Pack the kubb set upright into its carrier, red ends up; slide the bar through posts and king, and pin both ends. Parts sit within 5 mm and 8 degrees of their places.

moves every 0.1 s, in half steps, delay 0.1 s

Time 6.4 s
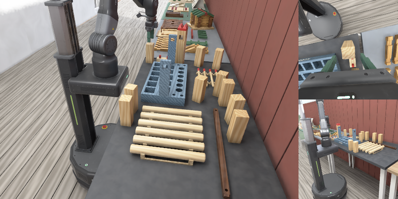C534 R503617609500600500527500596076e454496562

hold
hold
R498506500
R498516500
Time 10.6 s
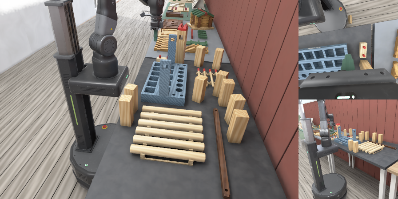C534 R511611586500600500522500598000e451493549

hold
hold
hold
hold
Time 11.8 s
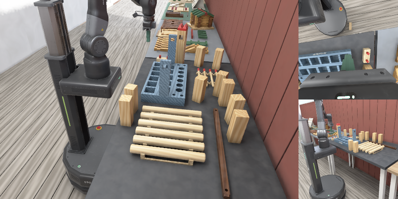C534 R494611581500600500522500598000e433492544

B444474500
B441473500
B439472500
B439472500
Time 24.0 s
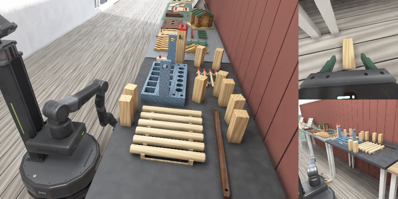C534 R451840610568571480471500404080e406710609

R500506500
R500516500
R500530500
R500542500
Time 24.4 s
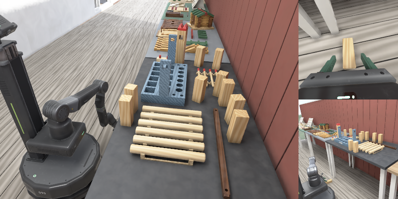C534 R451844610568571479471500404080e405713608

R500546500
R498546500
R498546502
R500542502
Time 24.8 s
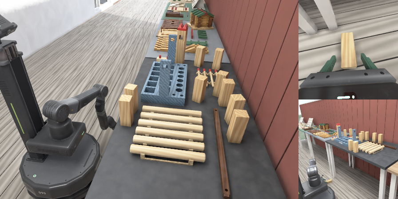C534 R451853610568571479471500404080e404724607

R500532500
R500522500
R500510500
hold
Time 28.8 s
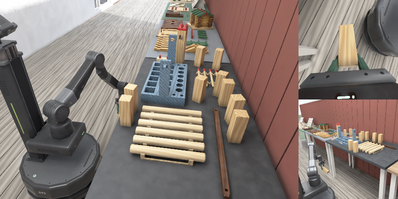C534 R443771601487593464407477473050e408641589

R478442445524524511500
R478442445526524509500
R478442445528524509500
R480440447528522507500
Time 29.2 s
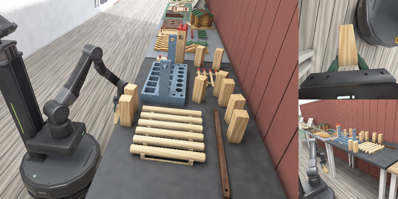C534 R438759590476596487405474485050e408624572

R482440447530520505500
R484440447530520503500
R486438449530520499500
R488438448532520497500
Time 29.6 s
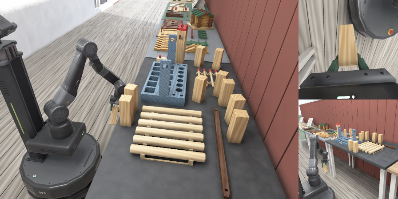C534 R434745577476596517403476494050e404610553

R488436448532518495500
R488436446532516495500
R490434446532516493500
R492432446530516489500
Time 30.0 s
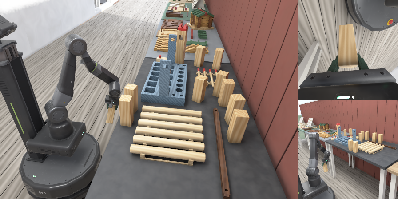C534 R432733567483590539402481501050e395600533

R494432446529516487500
R494430446529516485500
R496430446529516483500
R496432446527516483500
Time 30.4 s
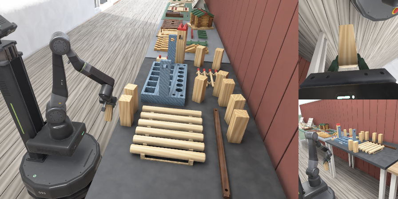C534 R431718556499580560401492510050e379593518

R496440450521512485500
R496452458517510487500
R497472470512506491500
R497488480506504496500
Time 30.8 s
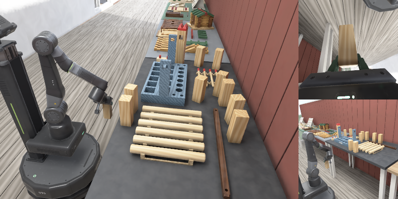C534 R430708547512571570401499517050e367591513

R500496490
R500498496
hold
hold
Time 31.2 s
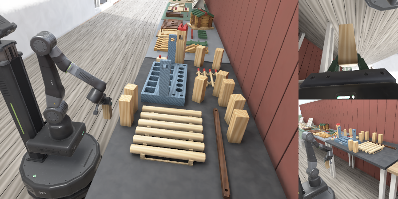C534 R430707545513570570402500518050e366591513

hold
hold
R500502500
hold
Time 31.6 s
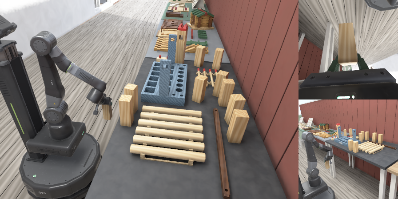C534 R430708545513570570402500518050e367591513

hold
hold
R500496500
R500492500e498494500
R498486500e500486500
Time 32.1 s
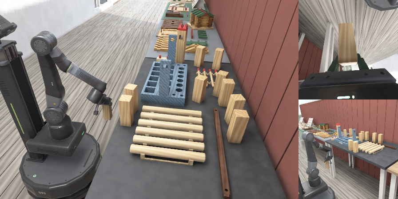C534 R430707546513570570402500518050e366591513

R498480500e502480500
R500474500e502474500
R500468500e502468500
R500460500e500462500
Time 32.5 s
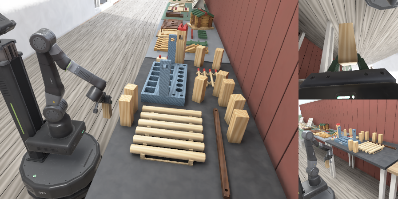C534 R430702546512570570402500518050e367585513

R500454500e498458500
R500450500e494456500
R500446500e488456501
R500452498e492458500
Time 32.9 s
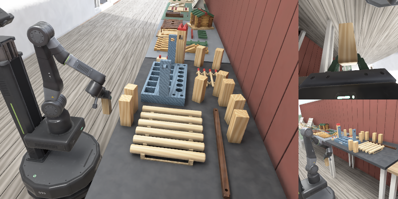C534 R430693546512570570402500518050e365576513

R500458498e498460500
R500460500e502460500
R500458500e500458500
R500458500e500458500
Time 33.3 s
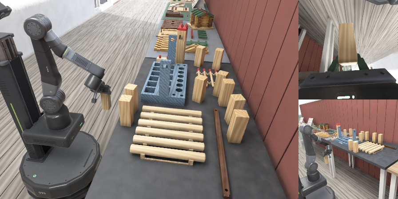C534 R430683546512570570402500518050e365567513

R498456500e498458500
R498454500e498458500
R500458500e502458500
R500458500e500458500
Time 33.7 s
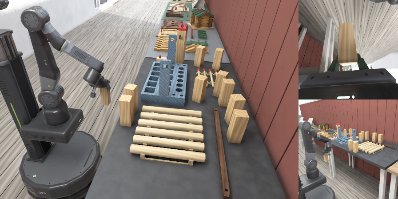C534 R430674546512570570402500518050e365558513

R500458500e500458500
R500458498e502458500
R500456498e500458500
R500456500e500458500
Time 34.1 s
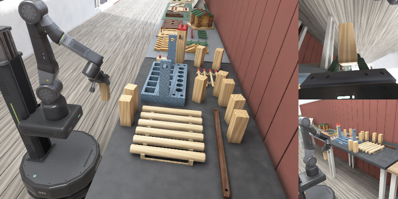C534 R430664545512570570402500518050e365549513

R500458500e502458500
R500456500e498458500
R498456500e498458500
R498458500e500458500
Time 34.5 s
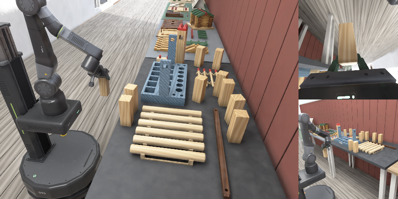C534 R430656546513571570402500518050e365540513

R500460500e504458500
R500456500e500458500
R500456500e500458500
R500456498e498458500
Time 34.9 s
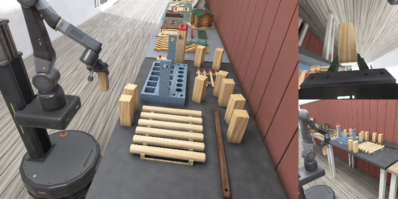C534 R430646546513571570402500518050e365531513

R500458498e500458500
R500456500e498458500
R498458500e502458500
R498456500e498456500
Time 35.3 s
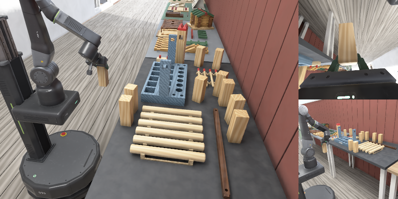C534 R430638546513571570402500518050e365522513

R500456500e500458500
R500456500e500458500
R500456500e500458500
R500456500e498458500
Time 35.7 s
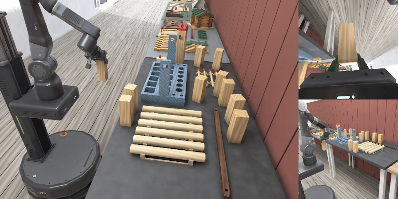C534 R430628546512571570402500518050e365512513

R500456498e498458500
R500458498e502458500
R500458500e502458500
R498458500e500458500
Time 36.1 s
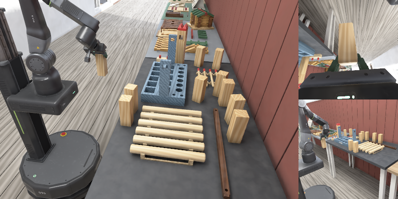C534 R430619545513570570402500518050e365503513

R498458500e500458500
R500462500e506458500
R500468500e512460499
R500474500e510466500
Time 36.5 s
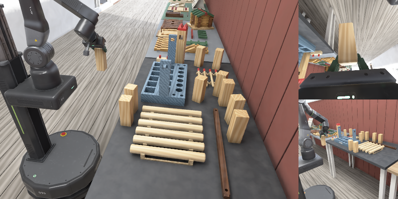C534 R430610546513571570402500518050e366494513

R498480500e506478500
R498486500e500488500
Re498496500
hold
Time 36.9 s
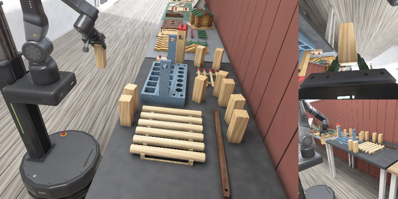C534 R430608546512571570402500518050e367491513

hold
B502501500
B509504500
B520509499
R504500500 B531514499
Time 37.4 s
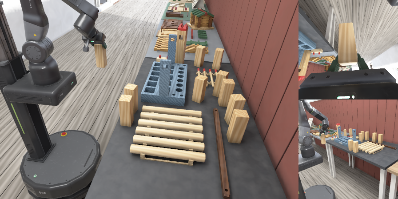C534 R432607546513570570402500518050e371491514

B539518499
B547521499
B553524499
B558526499
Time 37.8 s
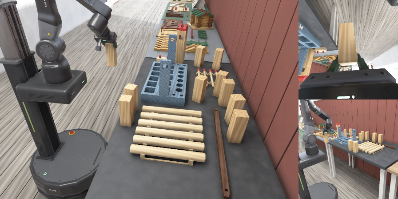C534 R455607552513570570402500518050e392491520

B560527499
B561528498
B560527498
B557526499
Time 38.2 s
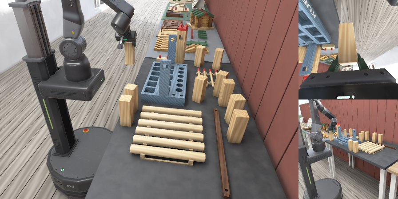C534 R479608559513570570402500519050e419491527

B552524499
B546521499
B538517499
B529513499
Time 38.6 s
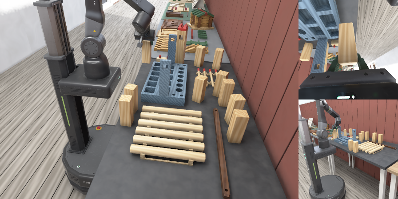C534 R503608565513571570402500519050e440491533

B520509499
hold
hold
hold
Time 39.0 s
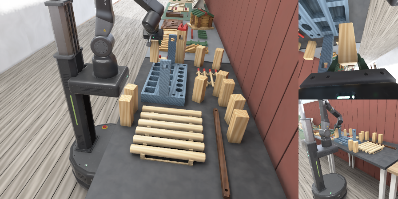C534 R510608567513571570402500519050e446491534

hold
hold
hold
hold
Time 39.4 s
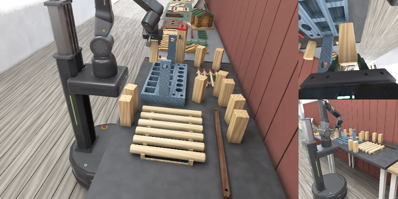C534 R510608567513570570402500519050e446491534

R506502506
R517504515
R530512526
R538516532502498498500
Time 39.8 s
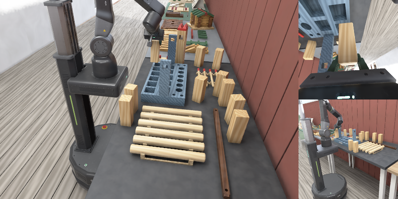C534 R514610571513570570402500519050e450491535

R529518524
R517516513500500500500
R504510504
hold
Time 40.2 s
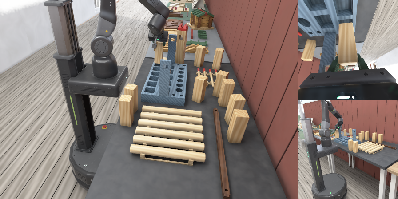C534 R518613573513570570402500518050e458493536

hold
hold
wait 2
R500504502
R500510502502500500500
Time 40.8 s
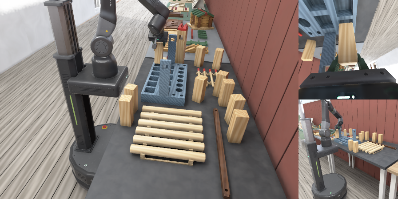C534 R518613574513570570402500518050e458493536

R500514502
R500514500
R498514500
R498514500
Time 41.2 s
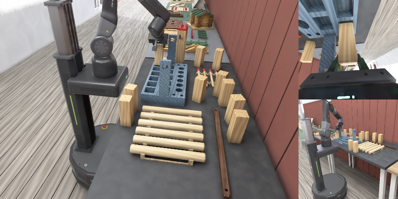C534 R518616574513570571402500518050e463494537

R500518500
R500522498
R498530498
R498534498
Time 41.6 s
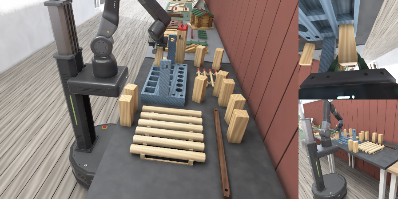C534 R518623574513570571402500518050e469496537

R498530500
R498520500
R498510500
hold
